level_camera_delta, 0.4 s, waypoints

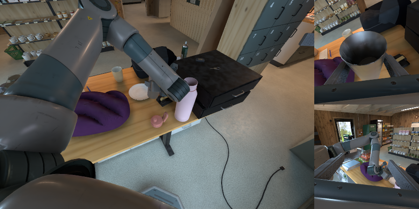R 317 96 219, -96 7 28, 29 20 94, 128. L -16 434 531, -35 52 78, 94 23 26, 81. Camera 705, 0 76 65, 100 0 0

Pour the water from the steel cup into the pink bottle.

R501500499500500500500 L550420463487512529490
